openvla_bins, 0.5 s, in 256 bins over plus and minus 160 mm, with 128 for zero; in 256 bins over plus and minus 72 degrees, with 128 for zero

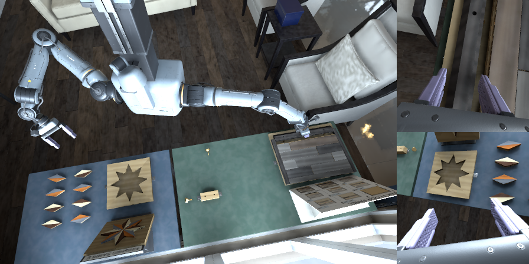R -700 45 1091, 45 69 57, -84 54 2, 94. L 703 -3 1370, 52 27 81, 16 90 -41, 57. Base. Camera 1331, -4 -41 -91

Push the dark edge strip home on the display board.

128 128 128 128 128 128 255 118 86 151 128 128 127 153 128 128 128
